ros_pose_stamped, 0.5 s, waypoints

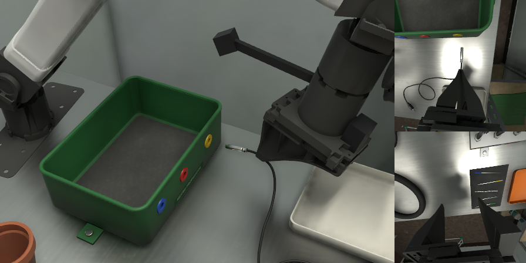R 400 -296 947, 0 1 -100, 6 100 1, 75. L 404 303 871, -24 -9 -97, 34 93 -17, 3. Camera 488 -123 1304, -27 68 -68, 94 34 -3
right_pose: {position: {x: 0.3998, y: -0.2958, z: 0.9468}, orientation: {x: -0.031, y: -0.999, z: -0.004, w: 0.002}}
right_gripper: {position: 0.0750}
left_pose: {position: {x: 0.4043, y: 0.3029, z: 0.8715}, orientation: {x: -0.182, y: -0.975, z: 0.065, w: 0.112}}
left_gripper: {position: 0.0026}

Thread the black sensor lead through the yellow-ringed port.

right_pose: {position: {x: 0.3998, y: -0.2957, z: 0.9468}, orientation: {x: -0.031, y: -1.000, z: -0.004, w: 0.002}}
left_pose: {position: {x: 0.3896, y: 0.2969, z: 0.8776}, orientation: {x: -0.190, y: -0.972, z: 0.066, w: 0.123}}
left_gripper: {position: 0.0018}
